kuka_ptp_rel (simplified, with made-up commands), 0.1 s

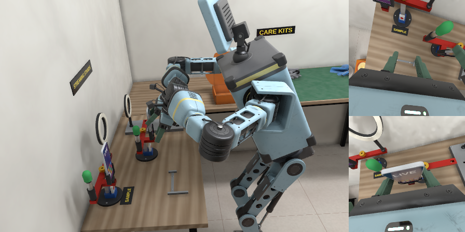R joints 116 7 -88 104 -131 95 -87, 529 46 1055, 71 0 -71, 1 -100 0, 72. L joints 120 55 -83 128 -104 89 -108, 474 226 1066, 45 0 -89, 0 -100 0, 46. Torso joints 439. Base. Camera 342 1261 1703, 5 -88 -47, -100 -1 -9

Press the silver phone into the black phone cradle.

R: GRIP(88.3)
